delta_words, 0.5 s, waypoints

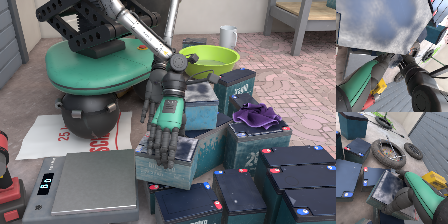R 29 490 652, 11 99 -3, -31 0 -95, 96, tips 16 4 126, 24 132 109, 4 113 126, -13 113 119, -35 118 92. L -38 388 743, -29 -23 -93, -11 -96 27, 30, tips 55 -103 74, 27 -143 97, 4 -154 101, -18 -145 97, -39 -121 88. Camera 671, 0 50 87, 100 -1 0

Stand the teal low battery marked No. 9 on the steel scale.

R right 6 up 2 away 10 cw 1 close 9t503537497i500500500m499482502r499484505l500502498 L left 6 up 2 near 16 tipaway 2 tipright 1 open 1t500500500i500500500m501500500r501500501l499498497
